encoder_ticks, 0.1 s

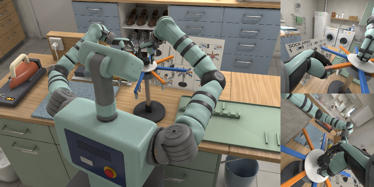R joints 96 26 -44 81 125 -100 24, 451 88 1210, -1 -1 -100, 11 99 -1, 44, tips 13 11 105, 21 67 105, 5 67 106. L joints 56 62 -21 84 145 -88 45, 517 209 1175, -39 -71 -59, -88 48 1, 6, tips 13 -30 104, 19 -49 105, 4 -49 105. Torso joints 282. Base. Camera -454 -434 1879, 65 41 -64, 48 -87 -7
3141,2344,1544,2970,3473,912,2316,44,13,11,105,21,67,105,5,67,106,2688,2749,1810,3006,3697,1042,2559,6,13,-30,104,19,-49,105,4,-49,105,282,0,0,2048

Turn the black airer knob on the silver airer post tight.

3141,2322,1559,2924,3529,874,2225,44,13,11,105,21,67,105,5,67,106,2688,2749,1810,3006,3697,1042,2559,0,14,-45,98,17,-38,101,4,-44,103,282,0,0,2048
